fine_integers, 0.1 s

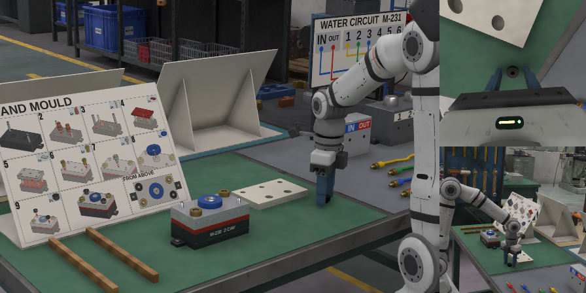R 432 -116 16, 0 0 -100, 38 -93 0, 48. Base. Camera -574 1113 624, 71 -63 -30, -66 -75 1
43232,-11626,1647,-30808,-6064,-43,4780,0,0,0

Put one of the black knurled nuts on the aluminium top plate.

43238,-11611,1638,-30807,-6063,-43,780,-8,0,0
